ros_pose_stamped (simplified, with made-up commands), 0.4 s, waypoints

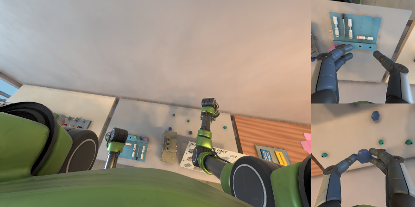R 497 -353 197, 0 0 -100, 17 99 0, 25, tips 0 -21 145, 12 22 146, -12 20 146. L 198 296 238, 0 0 -100, 0 100 0, 48, tips 0 33 145, 12 -32 146, -12 -32 147. Base. Camera 98 11 1022, 50 8 -86, 16 -99 0
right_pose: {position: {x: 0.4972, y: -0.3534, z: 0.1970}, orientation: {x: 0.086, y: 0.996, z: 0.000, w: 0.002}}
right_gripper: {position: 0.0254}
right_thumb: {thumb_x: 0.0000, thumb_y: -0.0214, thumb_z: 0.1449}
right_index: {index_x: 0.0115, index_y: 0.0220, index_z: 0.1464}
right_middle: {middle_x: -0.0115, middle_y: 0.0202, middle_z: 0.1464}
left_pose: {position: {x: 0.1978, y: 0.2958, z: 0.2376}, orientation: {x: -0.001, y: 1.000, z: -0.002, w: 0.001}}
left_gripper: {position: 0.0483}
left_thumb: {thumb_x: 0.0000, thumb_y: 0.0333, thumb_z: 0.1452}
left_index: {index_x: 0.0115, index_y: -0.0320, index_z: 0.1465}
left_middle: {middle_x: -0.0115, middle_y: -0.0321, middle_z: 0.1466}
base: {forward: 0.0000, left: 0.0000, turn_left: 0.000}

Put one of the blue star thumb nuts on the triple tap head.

right_pose: {position: {x: 0.4978, y: -0.3535, z: 0.1970}, orientation: {x: 0.086, y: 0.996, z: 0.000, w: 0.002}}
right_gripper: {position: 0.0101}
right_thumb: {thumb_x: 0.0000, thumb_y: -0.0139, thumb_z: 0.1427}
right_index: {index_x: 0.0115, index_y: 0.0130, index_z: 0.1443}
right_middle: {middle_x: -0.0115, middle_y: 0.0150, middle_z: 0.1452}
left_pose: {position: {x: 0.1987, y: 0.2959, z: 0.2376}, orientation: {x: 0.000, y: 1.000, z: -0.001, w: 0.001}}
left_thumb: {thumb_x: 0.0000, thumb_y: 0.0329, thumb_z: 0.1452}
left_index: {index_x: 0.0115, index_y: -0.0321, index_z: 0.1464}
left_middle: {middle_x: -0.0115, middle_y: -0.0322, middle_z: 0.1465}
base: {forward: -0.0268, left: 0.1064, turn_left: 0.001}
